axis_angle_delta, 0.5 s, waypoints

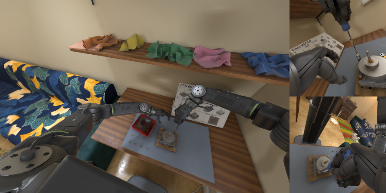R 477 -73 248, 1 -5 -100, -74 67 -4, 20, tips 12 22 104, 20 54 105, 4 54 105, -9 36 47, -18 35 43. L 518 13 141, -4 -43 -90, -51 79 -35, 49, tips 13 -8 104, 20 -70 106, 5 -70 105, -8 -34 55, -18 -33 50. Base. Camera 132 27 755, 66 23 -71, 33 -94 0

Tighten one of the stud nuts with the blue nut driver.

right position: 0.0 -0.2 -0.8; rotation: -1.00 0.00 0.05 0.8; gripper: 0.5; thumb: 0.2 2.1 -0.7; index: -0.2 -1.4 -0.5; middle: 0.0 -0.8 -0.3; ring: 0.0 0.0 0.0; little: 0.0 0.0 0.0
left position: 0.0 0.0 0.0; rotation: 0.97 -0.26 0.02 0.1; gripper: 5.0; thumb: 0.0 0.0 0.0; index: 0.0 0.0 0.0; middle: 0.0 0.0 0.0; ring: 0.0 0.0 0.0; little: 0.0 0.0 0.0
base: 0.0 0.0 0.0
